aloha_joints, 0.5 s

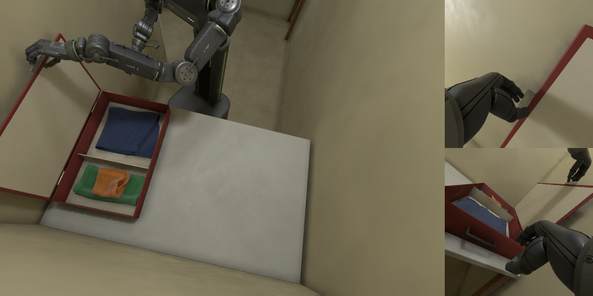R joints -17 22 -29 137 -19 -57 32, 392 -102 152, 40 7 -91, 90 17 41, 44, tips 12 11 105, 17 67 106, 3 68 105, -11 68 102, -23 69 92. L joints 65 5 -44 77 38 -36 -8, 688 -99 458, 68 -36 -63, -32 63 -71, 19, tips 13 -24 104, 18 -55 106, 4 -55 105, -10 -56 102, -24 -57 92. Torso joints 802. Base. Camera 766 642 1097, -33 -14 -93, -62 78 10
[1.139, 0.090, -0.766, 1.336, 0.659, -0.630, -0.136, 0.23, 0.013, -0.024, 0.104, 0.018, -0.055, 0.106, 0.004, -0.055, 0.105, -0.010, -0.056, 0.102, -0.024, -0.057, 0.092, -0.291, 0.392, -0.509, 2.388, -0.335, -0.989, 0.559, 0.54, 0.012, 0.011, 0.105, 0.017, 0.067, 0.106, 0.003, 0.068, 0.105, -0.011, 0.068, 0.102, -0.023, 0.069, 0.092, 0.802, 0.000, 0.000, 0.000]

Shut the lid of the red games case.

[1.132, 0.108, -0.764, 1.358, 0.668, -0.641, -0.136, 0.19, 0.013, -0.024, 0.104, 0.018, -0.049, 0.105, 0.004, -0.054, 0.105, -0.010, -0.056, 0.102, -0.023, -0.057, 0.092, -0.289, 0.392, -0.509, 2.388, -0.333, -0.990, 0.559, 0.54, 0.012, 0.011, 0.105, 0.017, 0.068, 0.106, 0.003, 0.068, 0.105, -0.010, 0.067, 0.102, -0.023, 0.070, 0.092, 0.802, 0.000, 0.000, 0.000]
